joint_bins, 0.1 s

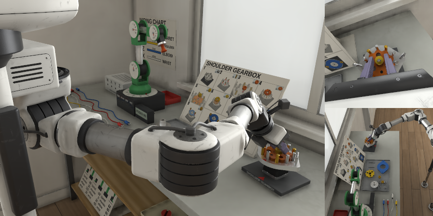R joints 84 93 -94 104 -120 53 49, 809 -310 107, 66 -21 -72, -29 -96 0, 30. Torso joints 579. Base. Camera -10 -605 538, 67 65 -36, 69 -72 0

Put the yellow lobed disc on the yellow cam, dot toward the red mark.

125 134 133 128 138 135 127 69 128 128 128 128
